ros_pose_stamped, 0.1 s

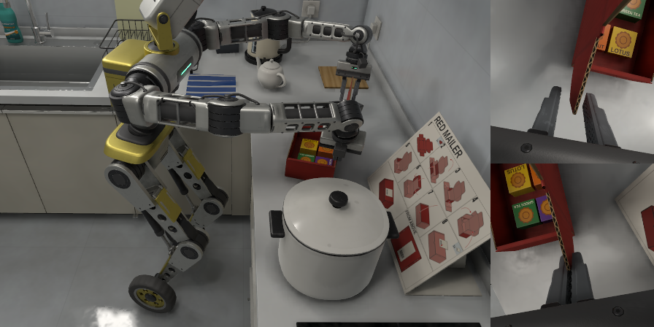R 602 -85 159, -2 41 -91, 100 0 -2, 2. L 594 245 158, -1 -31 -95, -100 -4 2, 28. Base. Camera 597 -1044 896, -21 74 -64, 96 29 2
right_pose: {position: {x: 0.6015, y: -0.0847, z: 0.1590}, orientation: {x: -0.692, y: -0.690, z: -0.142, w: 0.156}}
right_gripper: {position: 0.0024}
left_pose: {position: {x: 0.5935, y: 0.2450, z: 0.1580}, orientation: {x: 0.712, y: -0.684, z: 0.106, w: 0.117}}
left_gripper: {position: 0.0283}
base: {forward: 0.0000, left: 0.0000, turn_left: 0.000}

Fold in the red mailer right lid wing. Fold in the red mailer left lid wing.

right_pose: {position: {x: 0.6018, y: -0.0846, z: 0.1593}, orientation: {x: -0.694, y: -0.688, z: -0.142, w: 0.156}}
right_gripper: {position: 0.0000}
left_pose: {position: {x: 0.5930, y: 0.2454, z: 0.1574}, orientation: {x: 0.714, y: -0.683, z: 0.106, w: 0.116}}
left_gripper: {position: 0.0000}
base: {forward: -0.0001, left: 0.0000, turn_left: 0.000}
